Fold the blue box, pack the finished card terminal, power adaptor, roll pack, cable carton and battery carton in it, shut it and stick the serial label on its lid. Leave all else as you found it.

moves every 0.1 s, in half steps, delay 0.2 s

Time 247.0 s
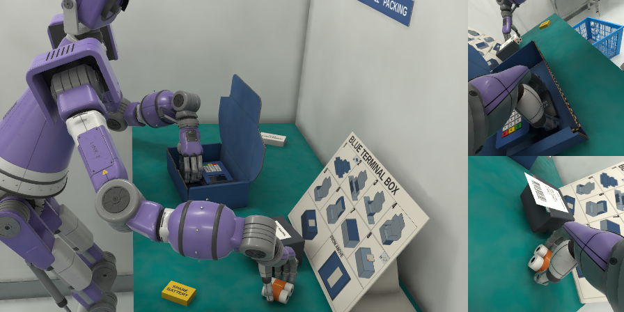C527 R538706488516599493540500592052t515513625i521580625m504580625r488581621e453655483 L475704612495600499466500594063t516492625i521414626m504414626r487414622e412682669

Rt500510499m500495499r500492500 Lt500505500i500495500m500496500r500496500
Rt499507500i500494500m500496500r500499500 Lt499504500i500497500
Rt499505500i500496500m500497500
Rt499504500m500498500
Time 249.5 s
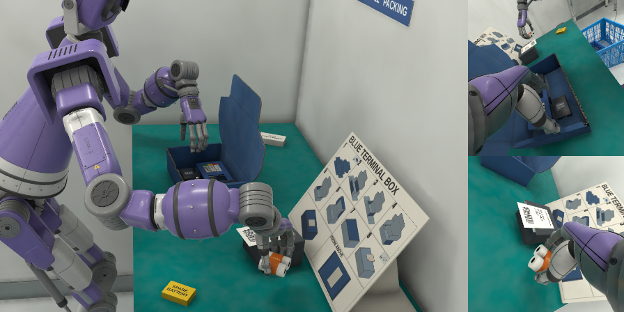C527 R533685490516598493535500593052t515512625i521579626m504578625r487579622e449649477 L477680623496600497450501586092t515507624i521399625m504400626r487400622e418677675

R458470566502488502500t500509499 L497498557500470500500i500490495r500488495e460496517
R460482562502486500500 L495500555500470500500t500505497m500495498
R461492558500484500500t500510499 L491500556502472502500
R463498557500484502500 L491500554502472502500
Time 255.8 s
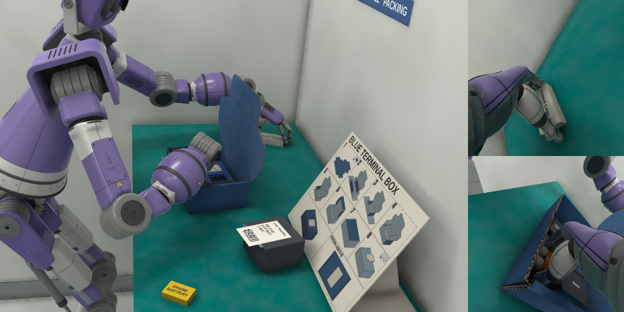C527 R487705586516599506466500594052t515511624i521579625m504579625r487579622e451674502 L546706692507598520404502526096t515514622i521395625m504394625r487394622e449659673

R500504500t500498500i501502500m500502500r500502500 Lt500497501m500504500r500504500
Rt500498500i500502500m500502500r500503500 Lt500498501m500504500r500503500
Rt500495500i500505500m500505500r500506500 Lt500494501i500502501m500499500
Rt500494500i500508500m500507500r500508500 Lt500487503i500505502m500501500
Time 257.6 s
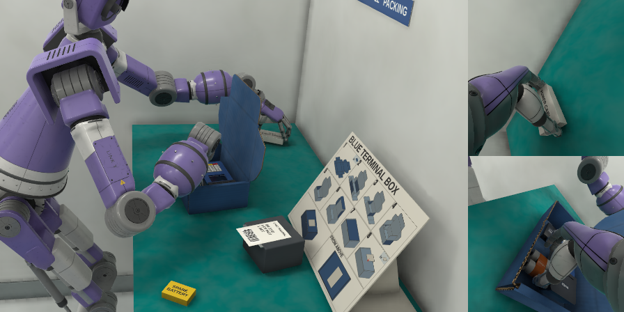C527 R486692585516599506466500594068t515505624i521588626m504588625r487588622e456671502 L545698692508598520404502526092t515506624i521398625m504400625r487401622e447659675

hold
hold
R498478498 L486480502498500500500
R497456490500502500500 L467460506496498501500
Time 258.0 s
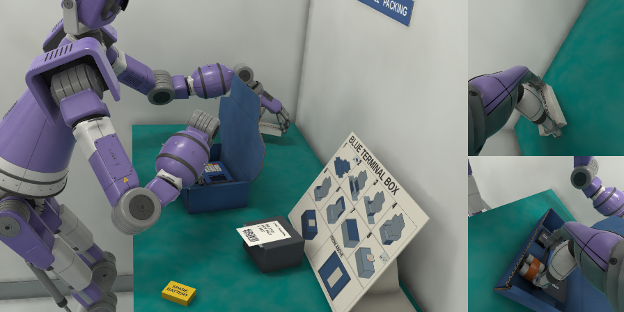C527 R485689585516599505466500594068t515505624i521588626m504588625r487588622e457671502 L544695692507598519404502526093t514507624i521398625m504400625r487401622e447658676

R499462474500508500500e502488484 L447458511496496501500
R502478455500512502500 L433466511494496503500
R508488434499514504500 L424476504492498503500t501484503i499505502m500502501
R514488420499514504500 L417480499492498503500
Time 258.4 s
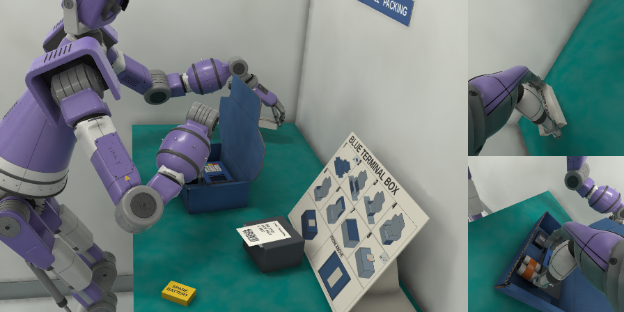C527 R485682579516599505471500596068t515505624i521588626m504588625r487588622e457668498 L533687694507598517403502524093t514507624i521398625m504400625r487401622e438661682

R513492414498512502500 L420486492494496503500
R511496412498514502500e447464436 L424488488494498501500
R506498421499514504500 L425494484492498501500t501488502i500508502m500505500
R504498427499516504500 L425498484492498503500e438518506
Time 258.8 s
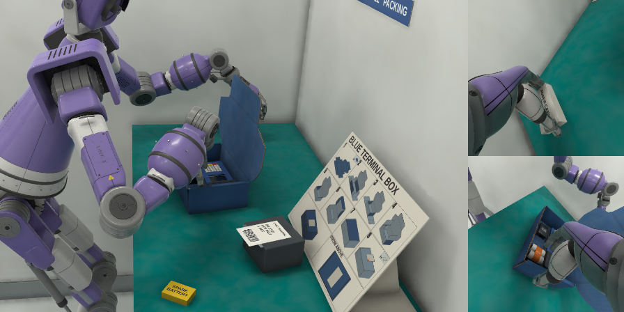C527 R488680563514599503480500598068t515505624i521588626m504588625r487588622e447660483 L518684692506599513403503522093t515505625i520396625m504398626r487402622e423666687

R503498429499518504500 L423498484494500503500
R499500430499516504500 L423496482494500501500
R495500430499516504500e443486477 L425494480492498501500t499487502
R493502430499518504500 L431492479492500503500
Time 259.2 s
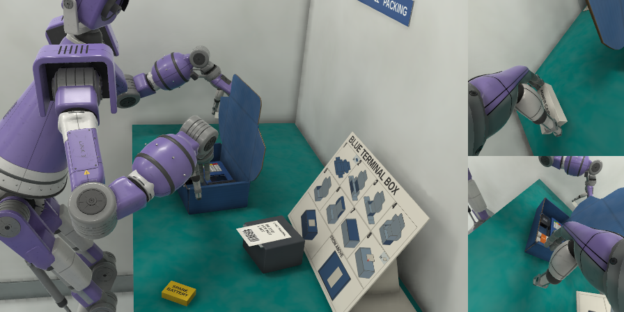C527 R488679545511599501493499600068t515505624i521588626m504588625r487588622e436653474 L499682688506600508402504522092t516505625i520397625m504399626r487402622e408669688

R493506430499518504500 L440492472496508503500
R493506432499516504500 L447494463498516502500e463508497
R495508430499516504500 L449492448499520504500
R497510430499516504500 L449492436501522504500
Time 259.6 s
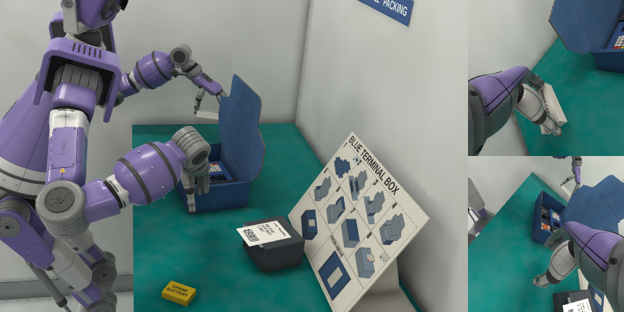C527 R487680531508600500505499600068t515505624i521588626m504588625r487588622e423654472 L487681682506600505403504525092t515505625i521397625m504398626r487402622e397671688

R497508430499516504500 L458494427501524504500
R495508428499518504500 L469498419501524504500
R495508430499516504500 L482498426501524504500t499488501i501507502
R495512430501512504500 L491498429500524502500e521506493
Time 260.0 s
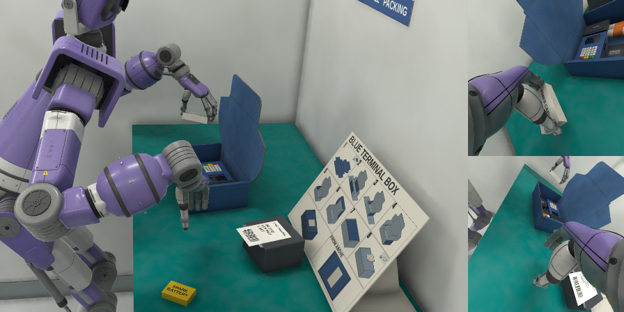C527 R485682513505600499519500598068t515505624i521588626m504588625r487588622e414656474 L476679666504600505410502543092t515505625i521397625m504398626r487402622e393671687

R495516434501510504500 L500498436500524500500
R497520434499512504500 L504496441502526498500
R497524434499512504500 L509496444504528497500
R495528432501512504500 L513498446504528497500
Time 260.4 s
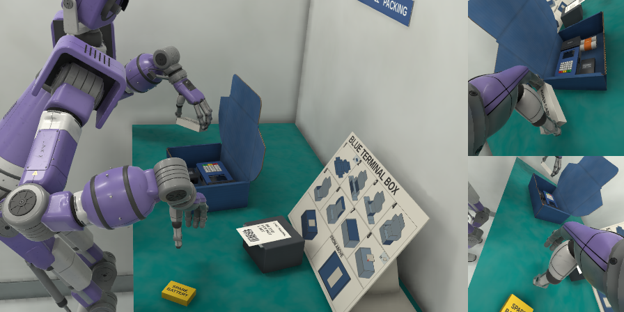C527 R484684500503600500527499596068t515505624i521588626m504588625r487588622e410656474 L475679653504600505418501557091t515504625i521397625m504398626r487402622e398672686

R495530432501512504500 L515500448503528496500
R496526440498510502500 L516500452501528496500
R497518462498506502500 L515500448501528496500e544510480
L515500444503526496500
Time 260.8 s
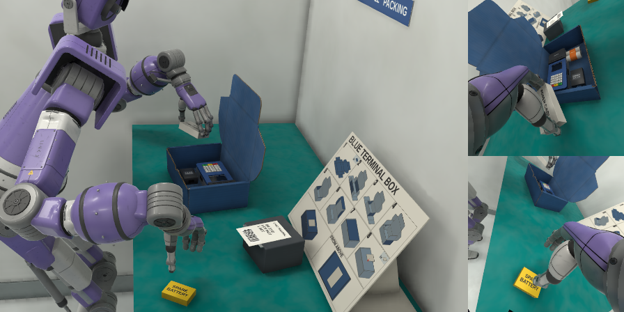C527 R483690485500600500536500593068t515505624i521588626m504588625r487588622e408656475 L478679641508599507432500574091t515504625i521397625m504398626r487402622e408673684

L520502437503526496500
L528504434501524494500
L538506433501522492500
L546510435501524492500
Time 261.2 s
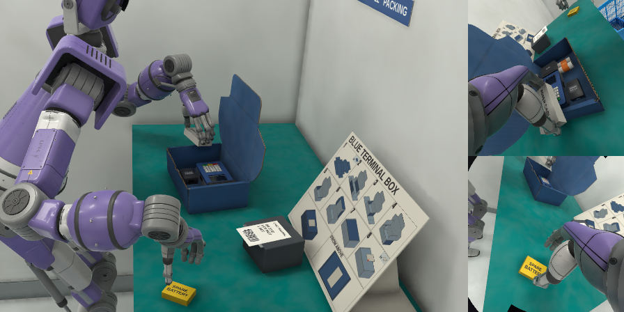C527 R483692482499600500537500593068t515505624i521588626m504588625r487588622e408656474 L483679628513599508449500586091t515504625i521397625m504398626r487402622e419675679

L546514450501522494500
L536520469499518494500t501489502m499505500
L526546484
L515566494e474520485
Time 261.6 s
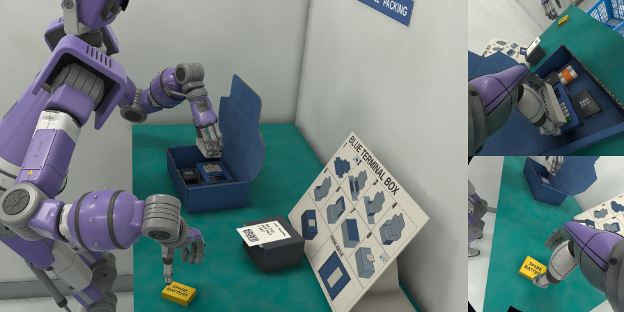C527 R483692482499600500537501593068t515505624i521588626m504588625r487588622e408656474 L492682615519598506464501593091t515504625i521397625m504398626r487402622e428675672

L506546499500500498500
L500516500
L500502500
hold
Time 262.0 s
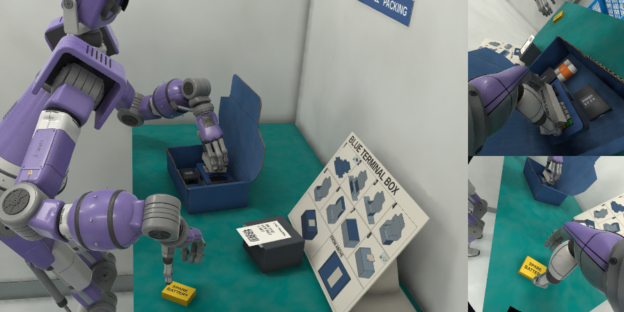C527 R483692482499600500537501593068t515505624i521588626m504588625r487588622e408656474 L495692614521598505467502594092t515505625i521397625m504399626r487402622e425678670

hold
hold
hold
L498498500
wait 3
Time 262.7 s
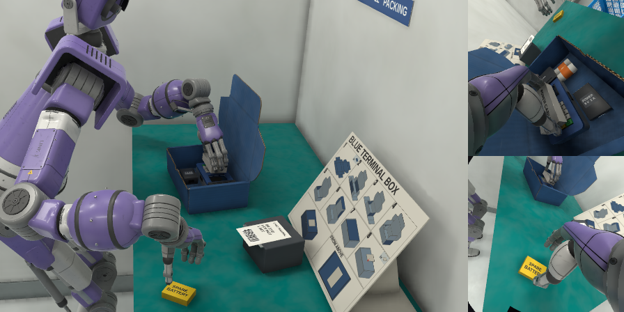C527 R483692482499600500537500593068t515505624i521588626m504588625r487588622e408656474 L495691614521598505466502594092t515505625i521397625m504399626r487402622e425678670

R497518494 L498508500
R495536491 L496514501
R495542495 L498514498
R498542500 L500512498
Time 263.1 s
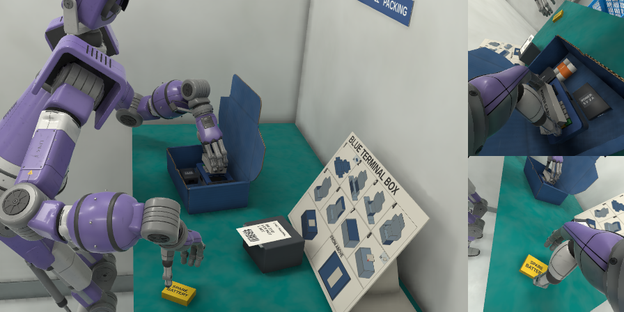C527 R483696481499600500537500593068t515505624i521588626m504588625r487588622e408657475 L495693614521598505466502594092t515505625i521397625m504399626r487402622e423678670

R500540502 L500510500
R500534500 L498506502
R500526498 L498504500
R500518498
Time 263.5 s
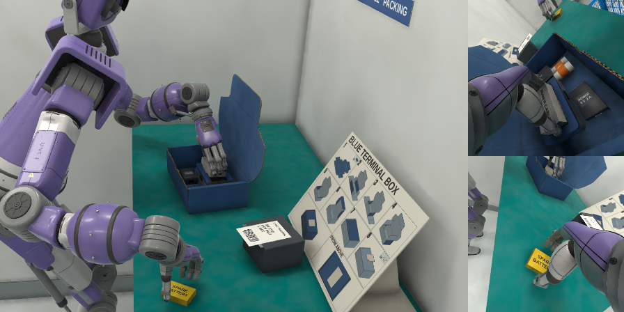C527 R482704481499600500537500593068t515505624i521588626m504588625r487588622e407660477 L494695614521598505466502594092t515505625i521397625m504399626r487402622e422679670

R500510498
R500502500
hold
Lt499489502i499507502m500505501r501500500
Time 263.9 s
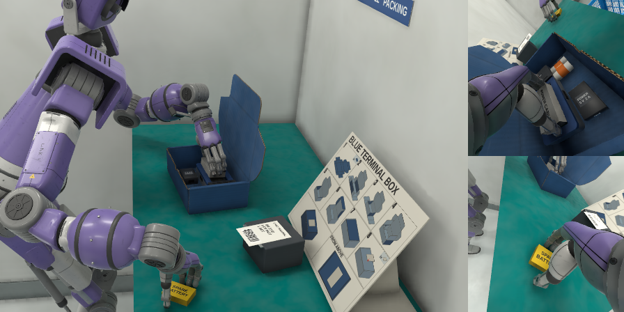C527 R482707481499600500537500593068t515505624i521588626m504588625r487588622e407660477 L494696614521598505466502594092t515505625i521397625m504399626r487402622e422679670

Rt500503500i500498500m500497500r500498500
Rt500505500i500496500m500495500r500495500 L500502500
Rt500505500 L500504500
Rt500505500i500496500m500495500r500495500 L500504500
Rt500504500i500496500m500496500r500496500
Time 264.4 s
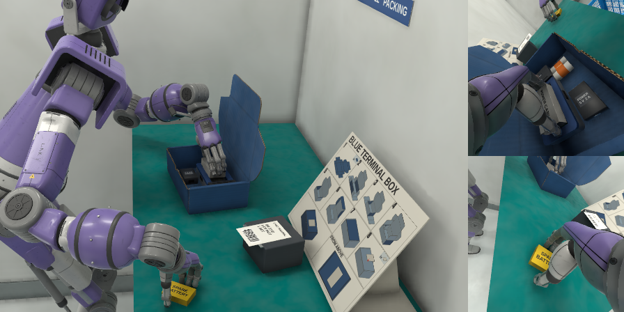C527 R482707481499600500537500593060t515509624i521585626m504584625r487584622e407660477 L494696614521598505466502594092t515505625i521397625m504399626r488402622e422679670

Ri500498500m500499500
Rt500501500i500499500m500499500
Rt500503500i500498500m500499500r500496500 Lt500492501i500505501m500503500
Rt500501500m500498500r500498500 Lt500497500i500502500m500501500
Rt500504500i500495500m500495500r500495500 Lt500501500i500499500m500499500r500499500
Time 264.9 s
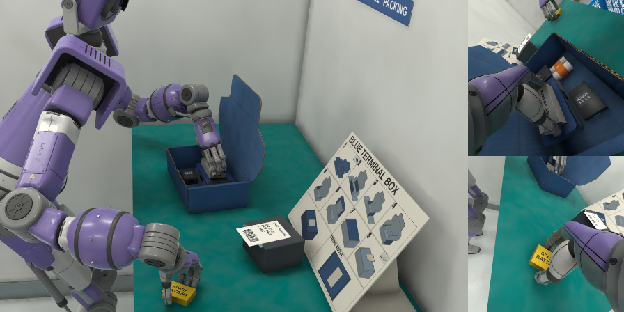C527 R482707481499600500537500593052t515514624i521581626m504581625r487579622e407660477 L494696614521598505466503594092t514505625i521398625m504399626r488402622e422679670

Rt500504500i500495500m500495500r500496500 Lm500499500r500498500
Rt500504500i500495500m500495500 Lt500502500i500498499m500498500r500497500
Rt500501500i500499500m500500501 Lt500501500i500498499m500497500r500497500
Rt500506499i500496499m500498500 Lt500503499i500496498m500496499r500496500
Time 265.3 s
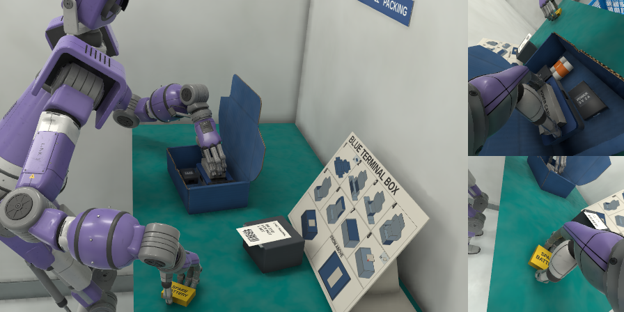C527 R482707481499600500537500593044t515517624i521576626m504576625r487575622e407660477 L494696614521598505466503594096t515508624i521396625m504397626r488400622e422679670

Rt501511498i500493499m500497499 Lr500496500
Rt501515497i500491498m500495498r500495500 Lt500503499i500499500
Rt501513498m500496499 Lt500503499r500495499
R500498500t500513498i500491499m500495499r500497499 Lm500499500
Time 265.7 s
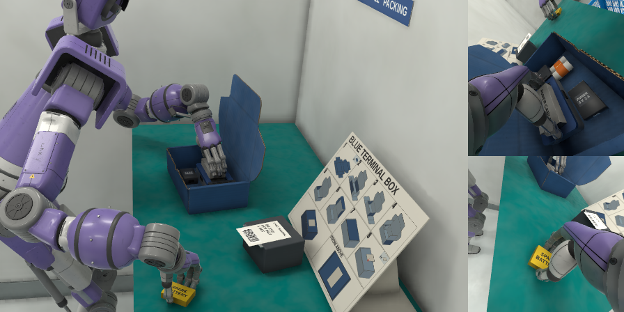C527 R482707481499600500537500593040t515520624i521574625m504575625r487574622e407660477 L494696614521598505466502594096t514511623i521392623m504394625r488395622e422679670

Rr500497499 Lt501502499
Rt500512498i500492499m500497499
Rt500510499i499494499m500498500r500499500
Rt499508499i499496499m500499500 Lt500501500
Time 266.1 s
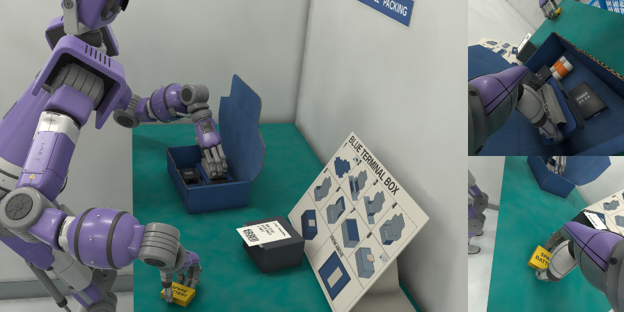C527 R482707481499600500537500593040t516519624i521574625m504574625r487573622e407660477 L494696614521598505466502594096t515513622i521393624m504393625r488392621e422679670

Rt499506499i500497499
Rt499505500
Rt499504500i500498500m500499500
Ri500497500
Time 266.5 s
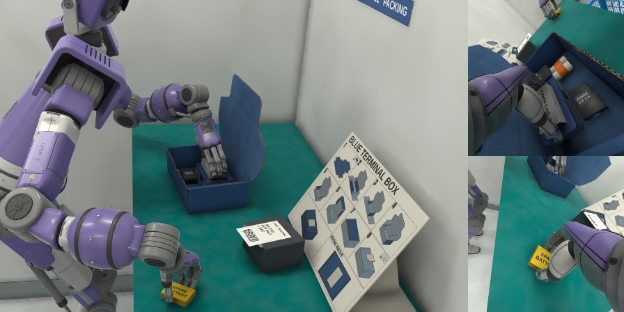C527 R482707481499600500537500593041t515518624i521574625m504574625r487573622e407660477 L494696614521598505466502594096t515514622i521393624m504393625r488392621e422679670

Rt500508499i500496500
Rt501513497i500494499m500498499
Ri500494499
Rt500513498i500492499m500496499
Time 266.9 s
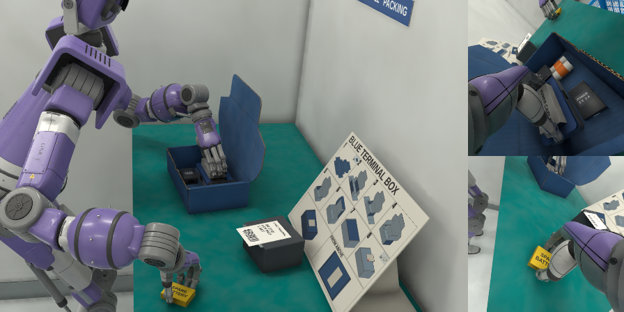C527 R482707481499600500537500593040t515519625i521574625m504574625r487573622e407660477 L494696614521598505466502594096t515514622i521393624m504393625r488392621e422679670

Rt500513498i500491499r501498499
Rt500515497i500490498m501495499
Rt500515497
R500498500t500512498i499492499m500497500r500499500
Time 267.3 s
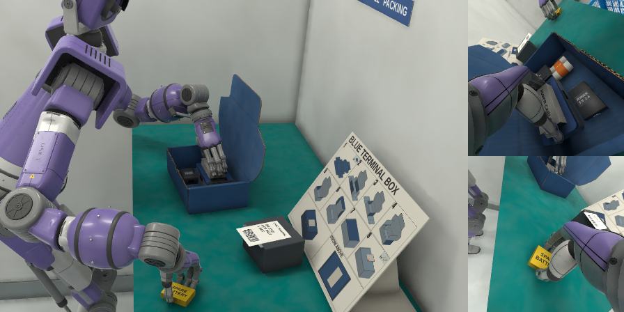C527 R482707481499600500537500593039t515519624i521573626m504574625r488573621e407660477 L494696614521598505466502594096t515514622i521393624m504393625r488392621e422679670

R500486500500500498500i499493499e498492500 L502488502e503482510
R502468500t500511498e498478500 L504470501502500498500e507454521
R502454500502500498500t500510498i500494498e500464500 L504454501e505434524
R502446500t500509499i500494499r500499500e500456498 L502444500500500498500e503426522
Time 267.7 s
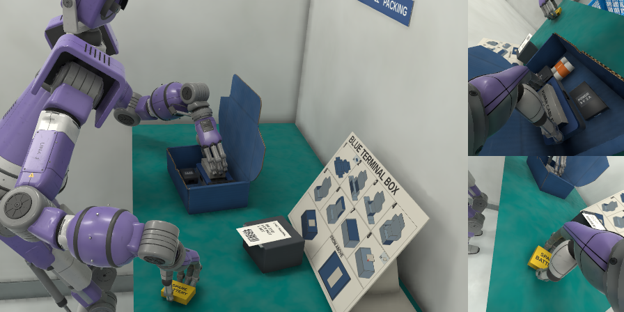C527 R483703481501600500537500593040t515519624i521574626m504574626r488574622e407658477 L495693614522597506466502594096t515514622i521393624m504393625r488392621e423674672

R502446500500500498500t500508499i500495499m500498499e500456498 L500444500e500428516
R500454500t500510498i500494499e500458498 L500452500e495434511
R500458500t501512498m500497499e500460498 L498458500e493436507
R500460500t501513498i500493499e499460496 L498462500e491438505
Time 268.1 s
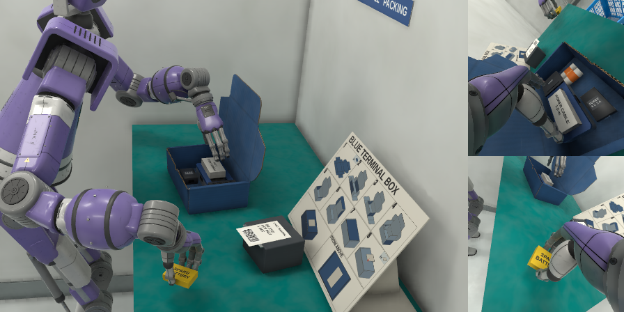C527 R483690481502600500537499593040t515519624i521574625m504574625r488574622e407649477 L495679614523597506466502594096t515514622i521393624m504393625r488392621e423659676

R498466500500500502500t501514498i500492499m501496499r500498500e499462496 L498470500e488440502
R494484499499500504500e500466500 L496488501498500502500e483448496
R494498499499500504500 L496504499499500504500
Rt500513498 L498510498
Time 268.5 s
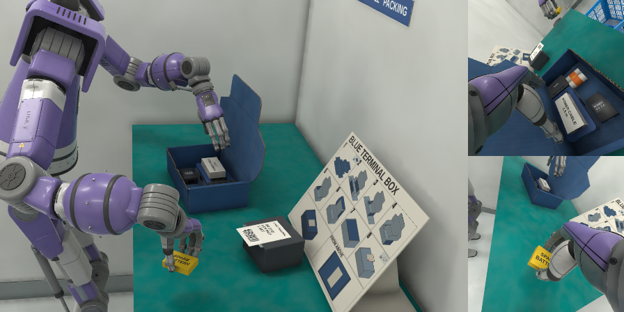C527 R483684481501600500537500593040t515519624i521574626m504574625r488573622e407640476 L495674614522597505466502594096t515514622i521393624m504393625r488392621e421646676

R498504500t500511498i499493499m500497499
Rt500510499 L502490502
Rt500509499i500494499
B499499501
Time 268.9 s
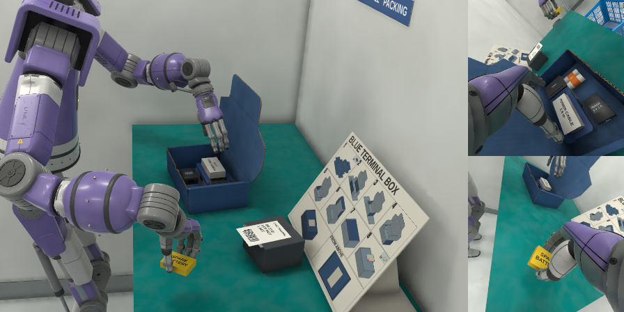C527 R482685481500600500537500593040t515519625i521574626m504574625r488573622e407640476 L494675614521598505466502594096t515514622i521393624m504393625r488392621e420645676

Rm500498500 B492495505
Rt500509498i500495499 B480487512
Rt500508499 B467478520
B458472526
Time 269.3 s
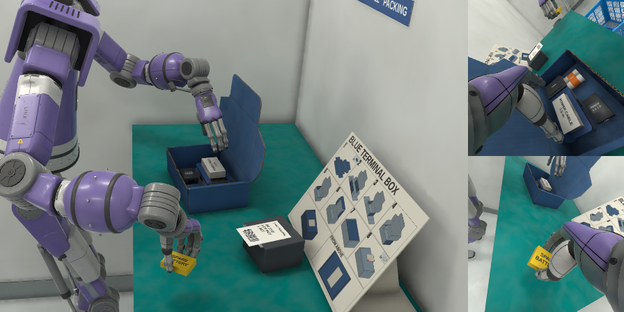C527 R481685479499600499535501594040t515519625i521574626m504574626r488573622e405640474 L490676613520598505464502593096t515514622i521393624m504393625r488392621e416645673

B455470528
Rt500511498 B457470528
Rt500510498 B462474525
B471481519
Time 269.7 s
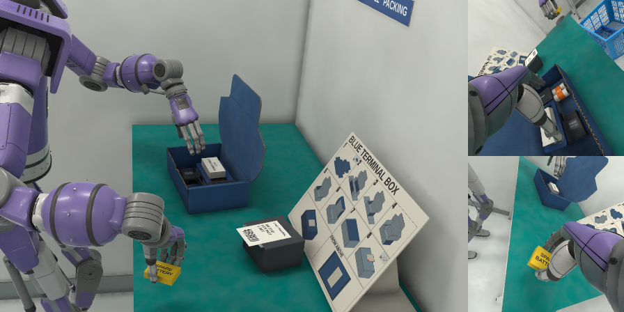C527 R473685470500600500528500596040t515518625i521573625m504574626r488573622e399640458 L472675604520598507457502590096t515514622i521393624m504393625r488392621e392645658

B484489510
Rt501512498i499493499m500497499
Rt501513498
hold
